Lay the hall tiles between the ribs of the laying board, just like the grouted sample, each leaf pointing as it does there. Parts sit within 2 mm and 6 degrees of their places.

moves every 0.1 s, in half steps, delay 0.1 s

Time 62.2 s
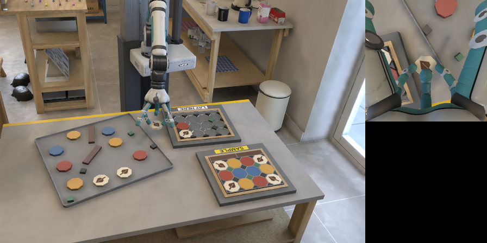C536 R485726561499594465442528576097t500381627i611464630m517526649r512483593l470492649e477607664

R577500570501480498500
R573502566501480498500
R560504556500484500500
R545508544500488500500
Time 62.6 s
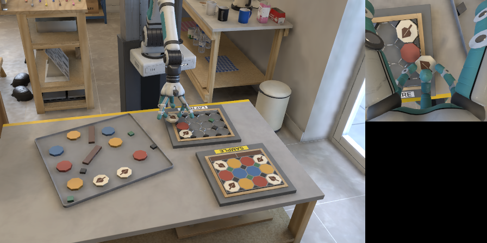C536 R502727576505594466431528567097t500381627i611464630m517526649r512483593l470492649e480603674

R529508528501492498500
R516504515501494498500
R505506507
R499506502
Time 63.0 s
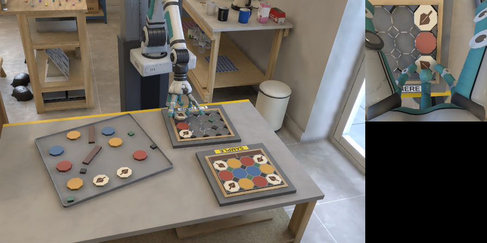C536 R510728583507594466427528562097t500381627i611464630m517526649r512483593l470492649e482602677

hold
hold
R499498502
hold
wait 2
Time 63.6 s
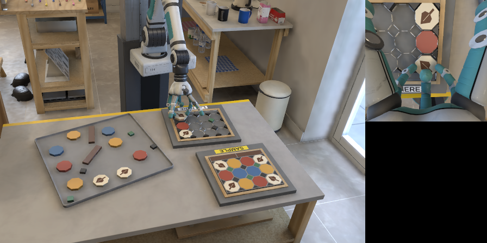C536 R510730583507594466427528562097t500381627i611464630m517526649r512483593l470492649e482602676

R497498500
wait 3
R496502499498502499500
R496506499496502499500
R497512500
R499514502
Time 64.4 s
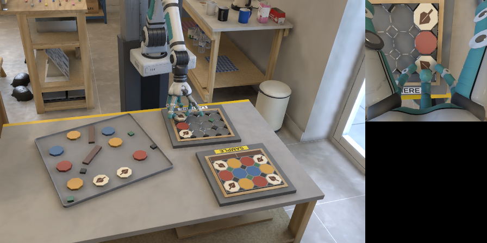C536 R510730583507593465427529562097t500381627i611464630m517526649r512483593l470492649e482602676

R497512500
R497508500
hold
hold
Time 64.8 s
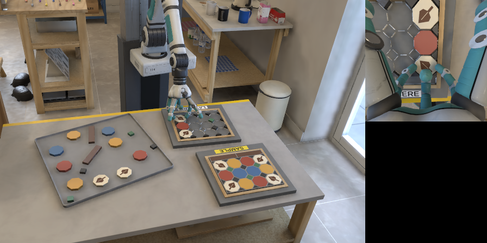C536 R510734583507593465427529562097t500381627i611464630m517526649r512483593l470492649e483603674

hold
R499498502m506508500l490497500
Rl491497500
hold
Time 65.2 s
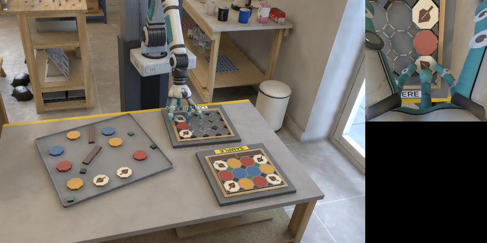C536 R510734583507593465427529562098t500381627i611464630m517527649r512483593l469492649e483603674

Rm505505500l494497500
Rm502501499l498498499
Rm501499498l500499498
hold
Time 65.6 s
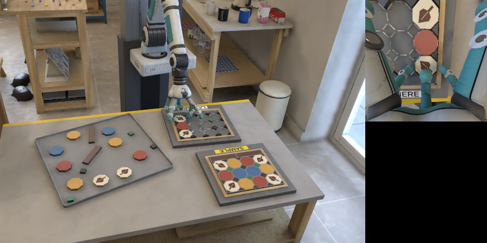C536 R510734583507593465427529562104t500381627i611464630m524534648r512483593l461488648e483603674

hold
hold
R499486502
R497474497
R494476479500502500500
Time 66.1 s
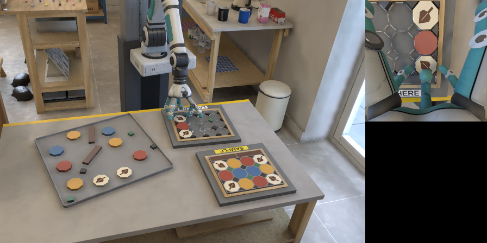C536 R510732583507593465427529562103t500381627i611464630m524533647r512483593l461488647e482603674

R492486455498504499500
R488492429498506499500
R484492408497506500500
R482496398497508500500
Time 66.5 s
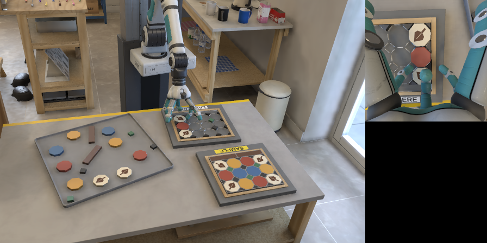C536 R508729570506593464429530564103t500381627i611464630m524533647r512483593l461488647e482604670

R480498397496508499500
R481496400496506499500
R483496407496504499500
R486498422496504499500
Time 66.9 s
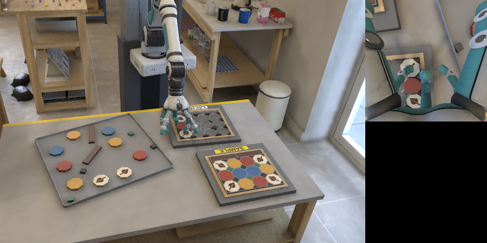C536 R504728547505592462433531567103t500381627i611464630m524533647r512483593l461488647e483612656

R489498440
R492496462497502500500
R495498481497502500500
R498498493
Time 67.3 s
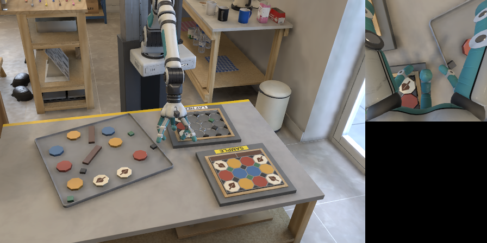C536 R502729535504592460434532568103t500381627i611464630m524533647r512483593l461488647e483619647

hold
hold
hold
B503493497
B507482492
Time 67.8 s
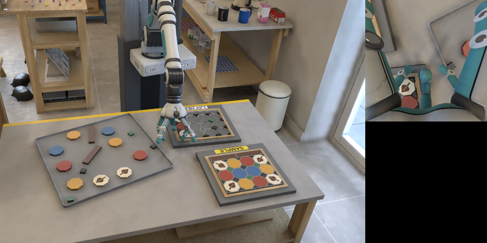C536 R502728535504591460434533568103t500381627i611464630m524533647r512483593l461488647e483619646

B512470487
R494500498 B516459482
B520451478
B521446476
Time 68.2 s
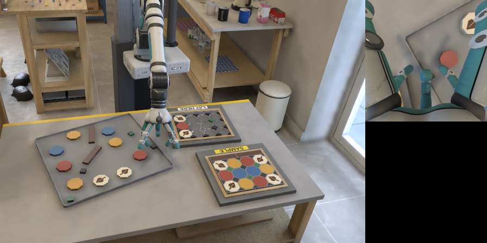C536 R482728522502591459438533571103t500381627i611464630m524533647r512483593l461488647e472619636

B522444475
B521445475
B520448476
B518454479
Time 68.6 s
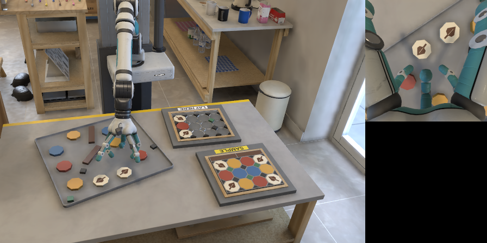C536 R448729502499591460443533576103t500381627i611464630m524533647r512483593l461488647e447619618

B515464484
B510475489
B505487493
hold
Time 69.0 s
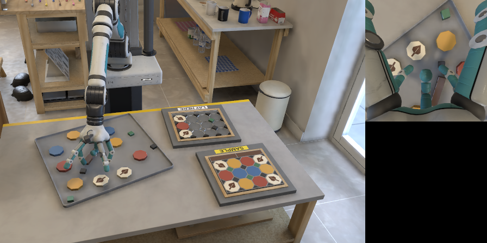C536 R427729492497592460447533578103t500381627i611464630m524533647r512483593l461488647e428619605

hold
hold
hold
hold
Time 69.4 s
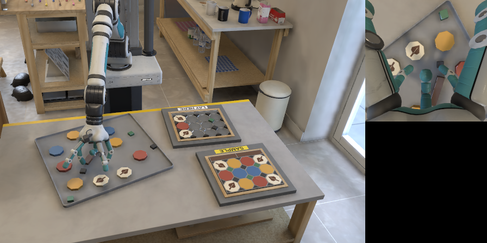C536 R427728492497591460447533578103t500381627i611464630m524533647r512483593l461488647e428619606

hold
hold
hold
R517498504500496500500
R536500503500494500500
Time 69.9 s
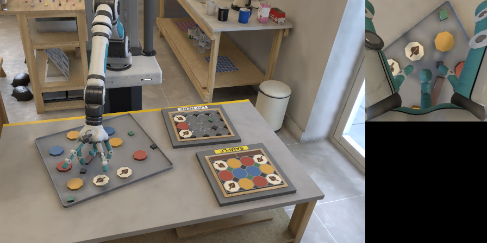C536 R427728492497591460447533578103t500381627i611464630m524533647r512483593l461488647e428619605

R543500504500494500500
R543500504500492500500
R542500505500492500500
R542502505500492500500
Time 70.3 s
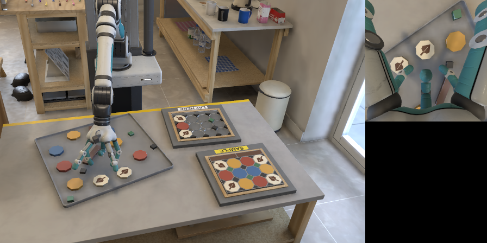C536 R436729493499591460443532575103t500381627i611464630m524533647r512483593l461488647e431619605

R542504505498492499500
R540506504498492499500
R540506504500492500500
R540506504500492500500
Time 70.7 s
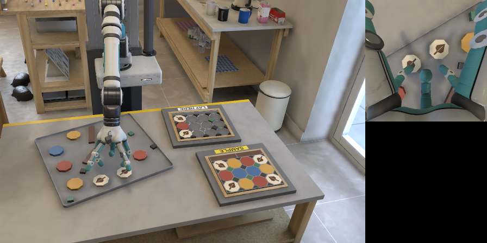C536 R446730493501591459438533571103t500381627i611464630m524533647r512483593l461488647e434619606

R543506504500492500500
R539508503500494500500
R523510503
R506512502
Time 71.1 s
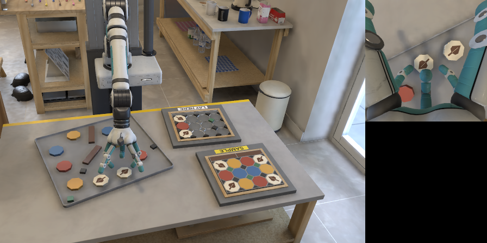C536 R455732494503591460434532568103t500381627i611464630m524533647r512483593l461488647e438620605

R499508502
hold
hold
hold
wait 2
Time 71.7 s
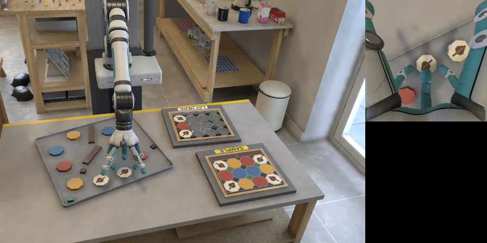C536 R456734494503591460434533568103t500381627i611464630m524533647r512483593l461488647e438621604

R497506500
R496512502500500497500
R497516500
R499512502
R499506502
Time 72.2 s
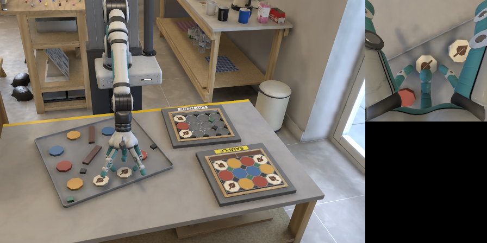C536 R456737494504591460435533568103t500381627i611464630m524533647r512483593l461488647e438622603

hold
hold
R499498502
Rm494492500l509502500
Rm495493501l509502501
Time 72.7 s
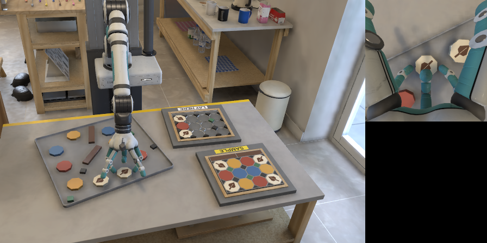C536 R456738494504591459435533568103t500381627i611464630m524532647r512483593l461488647e438623602

Rm495493501l509502501
Rm495493500l509503500
Rm495493499l508503499
Rm492490497l511505497
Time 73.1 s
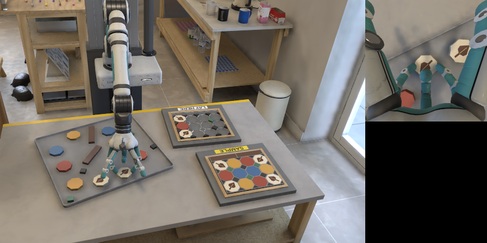C536 R456738494504591459435533568097t500381627i611464630m519525648r512483593l471490648e438623602

Rm490489495l514506494
Rm488489494l514508494
Rm487490494l514509494
Rm486491494l513511494
Rm484492494l513512494
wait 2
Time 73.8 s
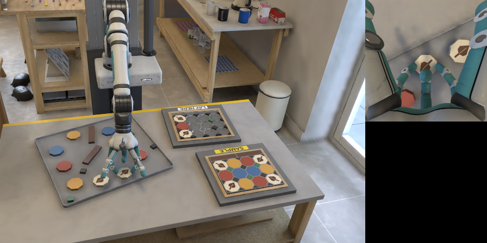C536 R456737494504591459435533568097t500381627i611464630m519524649r512483593l471490649e438623602

R499486502
R502472504500498500500
R520460516500490500500
R542456531500480500500
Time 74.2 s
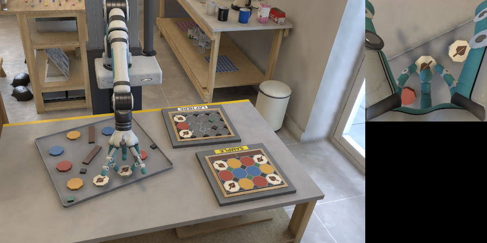C536 R457734495505591460433533567098t500381627i611464630m516527649r512483593l469492649e438621604

R568462550500468500500
R588472563500460500500
R598484569500454500500
R600492570500452500500
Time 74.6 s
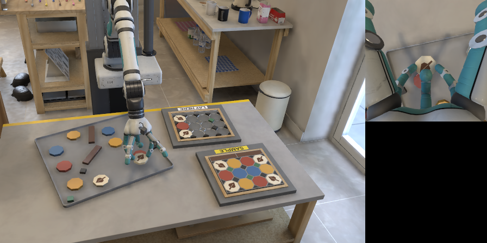C536 R474727506515591462418533547098t500381627i611464630m516527649r512483593l469492649e441615612

R600496570501452498500
R600496570501452498500
R599498572501452498500
R600498570501450498500
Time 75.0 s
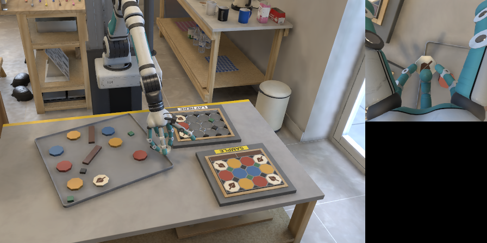C536 R496726522527591470407533515098t500381627i611464630m516527649r512483593l469492649e446612618

R600498570501450498500
R600498570501450498500
R600498570501450498500
R600498570501450498500
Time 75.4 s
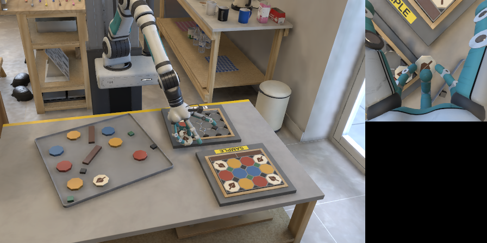C536 R522726540537592484409532475098t500381627i611464630m516527649r512483593l469492649e453612622

R600496570501452498500
R597498571501452498500
R594498568500452497500
R589500564501456498500
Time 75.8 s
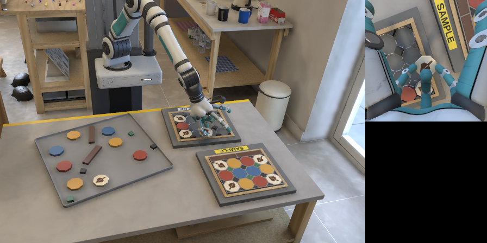C536 R544726556541591499424533443098t500381627i611464630m516527649r512483593l469492649e462615623

R575504553500464500500
R557508541500472500500
R536506529501482498500
R519502515500490497500
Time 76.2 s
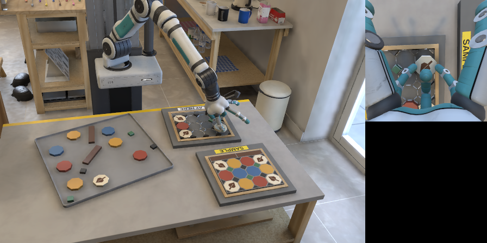C536 R558728565539592508439533428098t500381627i611464630m516527649r512483593l469492649e470620622

R505504507
R500504503
R499502502
hold
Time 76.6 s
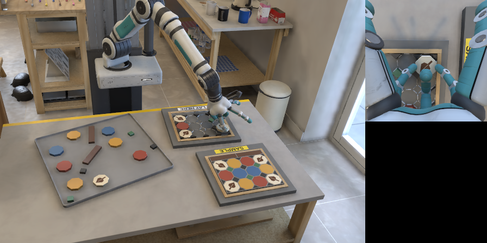C536 R559729566540591508440533427098t500381627i611464630m516527649r512483593l469492649e470620622

R497498500
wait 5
R500500500
R503504500501498498500
R503510500
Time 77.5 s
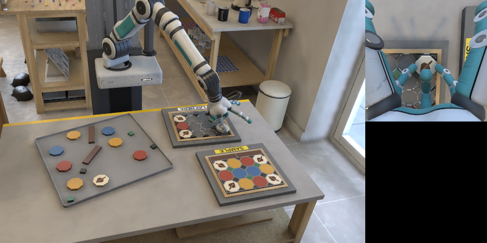C536 R560730566540591509440533427098t500381627i611464630m516527649r512483593l469492649e471621622

R500514500
R497512500498500499500
R496506502
hold
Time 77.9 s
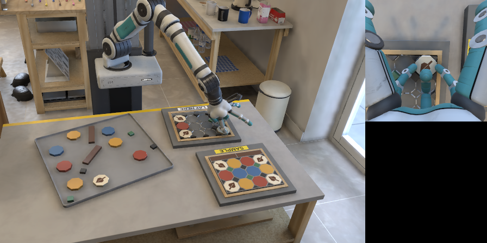C536 R560733566541591509441533426098t500381627i611464630m516527649r512483593l469492649e472622621

R499498502
hold
hold
Rm505506500l494498500
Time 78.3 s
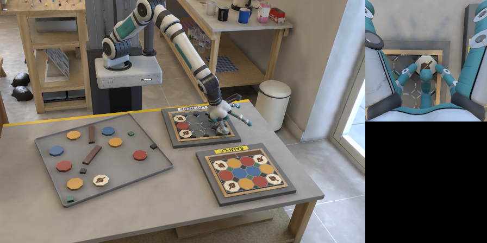C536 R560733566541591509441533426098t500381627i611464630m516527649r512483593l469492649e472622621

Rm506508500l491497500
hold
Rm506506500l492496500
Rm503501499l497498499
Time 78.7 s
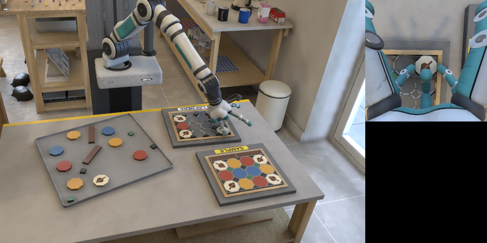C536 R560733566541591509441533426102t500381627i611464630m520533649r512483593l463490649e472622621

Rm502499498l500499498
hold
hold
Rl500499499
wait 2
R499484502
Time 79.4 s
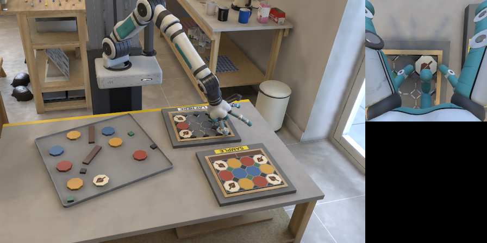C536 R560733566541591509441533426104t500381627i611464630m524533647r512483593l461487647e472622621

R494472501500498500500
R473476491500494500500m500500499
R448490481500488500500
R419494470500482500500
